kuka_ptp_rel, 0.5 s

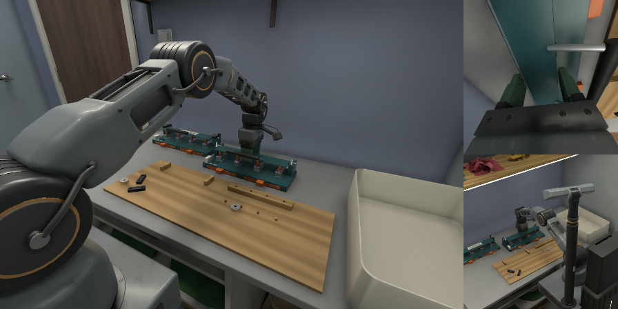R joints 3 58 57 0 66 90, 664 -31 65, 0 1 -100, -100 5 0, 60. Torso joints 439. Base. Camera 11 -287 377, 81 42 -41, 46 -89 1

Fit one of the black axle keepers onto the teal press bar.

PTP_REL {A1 -0.40, A2 -4.41, A3 0.52, A4 -0.01, A5 3.88, A6 0.42}
